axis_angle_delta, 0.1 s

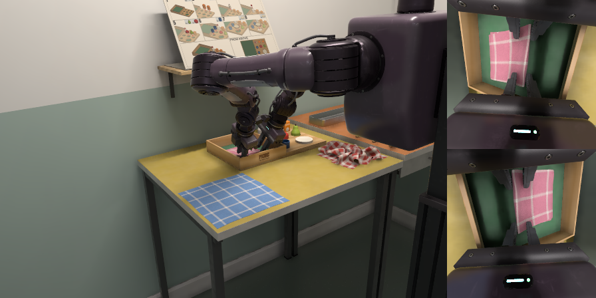R 630 0 31, 49 17 -86, 87 0 49, 20. L 630 88 31, 48 -17 -86, -87 0 -49, 20. Base. Camera -454 793 539, 81 -47 -35, -52 -85 -6

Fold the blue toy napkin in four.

right position: -0.2 0.0 0.2; rotation: -0.05 1.00 0.00 2.1
left position: -0.1 0.0 0.2; rotation: -0.05 1.00 0.00 2.1
base: 0.0 0.0 0.0
